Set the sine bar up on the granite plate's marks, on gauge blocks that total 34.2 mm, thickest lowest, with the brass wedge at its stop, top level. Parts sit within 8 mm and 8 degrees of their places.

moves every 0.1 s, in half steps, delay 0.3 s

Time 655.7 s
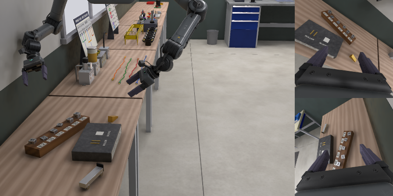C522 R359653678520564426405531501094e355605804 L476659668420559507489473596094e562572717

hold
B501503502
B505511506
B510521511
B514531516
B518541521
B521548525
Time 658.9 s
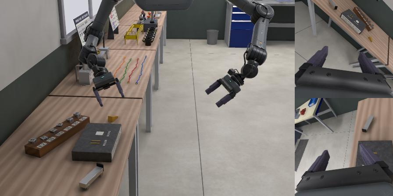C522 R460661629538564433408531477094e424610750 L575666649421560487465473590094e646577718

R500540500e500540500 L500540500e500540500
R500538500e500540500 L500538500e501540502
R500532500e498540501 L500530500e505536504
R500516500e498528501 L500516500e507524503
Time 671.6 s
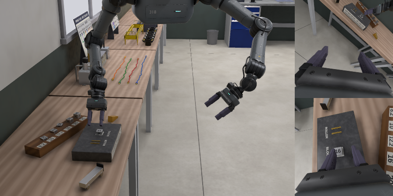C522 R435699648495577436400500508048e420620766 L576681648421560486465473590094e646594719

R396508541504500499500
R397514538504498499500e468468503
R403524536504498499500e476480495
R415532529
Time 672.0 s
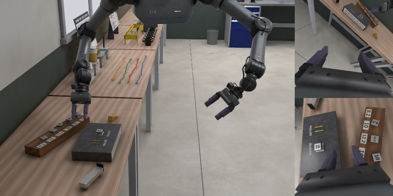C522 R411695660495579439400500507048e410609773 L575681649421559487465473590094e646594719

R443532517503500500500
R471526504
R490516500
hold
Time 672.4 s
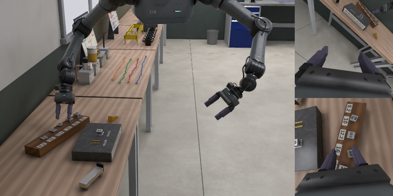C522 R392699667497580441400500506048e405604772 L575681649421559486465473590094e646594719

hold
R500500500
R500502500
R499508498
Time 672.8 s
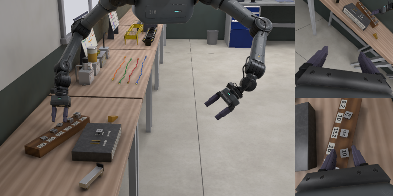C522 R386704668496581441400500506048e404605769 L575681649421559486465473590094e646594719

R499514496
R501516494
R500514497500500500460
R502510499500500500460
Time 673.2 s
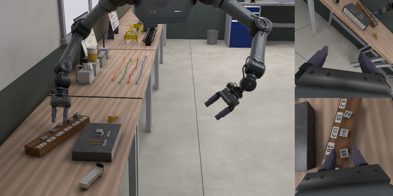C522 R386705668496581442400500506048e404605769 L575681649421559486465473590094e646594719

R500506500500500500460
hold
R500500500500500500463
hold
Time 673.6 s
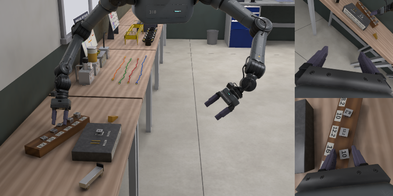C522 R386708667496581441400500506048e405607767 L575681648421559486465473590094e646594719

hold
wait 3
R503486498
R511472495
R535458484
